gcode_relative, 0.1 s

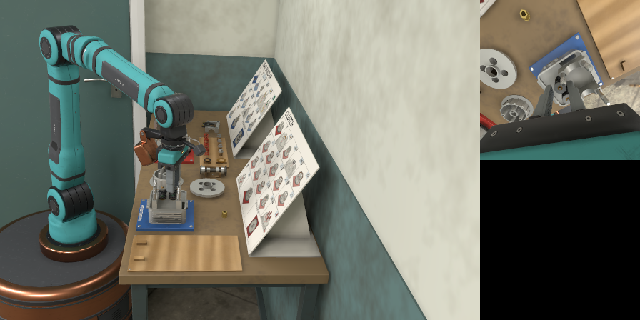R 397 -483 92, 0 0 -100, -47 -88 0, 28. Camera 265 -1710 776, 23 87 -44, 97 -22 7

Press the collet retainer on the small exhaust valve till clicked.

G4 P0
